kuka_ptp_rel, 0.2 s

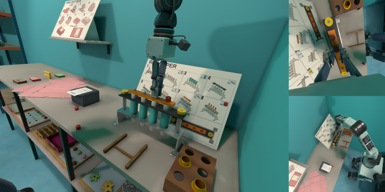R joints 8 37 -30 92 21 56 46, 495 -259 1001, 1 0 -100, -100 2 -1, 18. Torso joints 399. Base. Camera 89 -453 1165, 79 48 -39, 54 -83 8

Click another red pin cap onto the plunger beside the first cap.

PTP_REL {A1 0.20, A2 0.64, A3 0.24, A4 -0.14, A5 0.26, A6 -0.41, A7 -0.12}
GRIP(0.0)
